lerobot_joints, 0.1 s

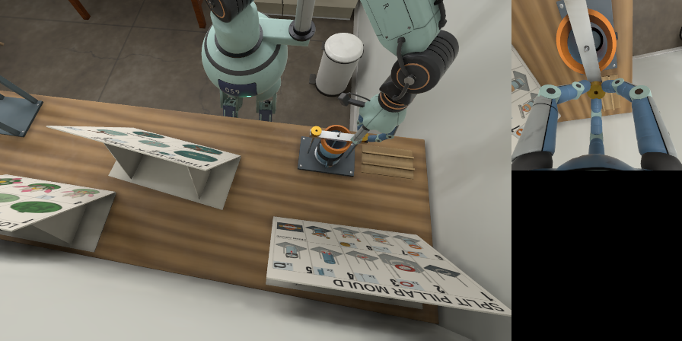R joints -54 27 98 -8 51 -79, 294 409 163, 0 -1 -100, -74 67 -1, 21, tips 0 -19 145, 15 8 145, -16 9 145. Torso joints 281. Base. Camera 628 203 731, -32 -11 -94, -16 99 -6
{"j1.pos": -53.9, "j2.pos": 27.2, "j3.pos": 98.0, "j4.pos": -8.4, "j5.pos": 51.0, "j6.pos": -78.9, "grip.pos": 14, "thumb_x.pos": 0.0, "thumb_y.pos": -19.1, "thumb_z.pos": 145.2, "index_x.pos": 15.1, "index_y.pos": 8.1, "index_z.pos": 144.6, "middle_x.pos": -16.4, "middle_y.pos": 8.6, "middle_z.pos": 144.6, "t1.pos": 281.3, "forward.pos": 0.0, "left.pos": 0.0, "turn_left.pos": 0.0}

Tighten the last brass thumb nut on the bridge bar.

{"j1.pos": -54.0, "j2.pos": 27.3, "j3.pos": 97.6, "j4.pos": -8.1, "j5.pos": 51.5, "j6.pos": -52.3, "grip.pos": 4, "thumb_x.pos": 0.0, "thumb_y.pos": 1.1, "thumb_z.pos": 134.7, "index_x.pos": -8.7, "index_y.pos": -5.7, "index_z.pos": 127.7, "middle_x.pos": 7.0, "middle_y.pos": -4.2, "middle_z.pos": 129.2, "t1.pos": 281.3, "forward.pos": 0.0, "left.pos": 0.0, "turn_left.pos": 0.0}
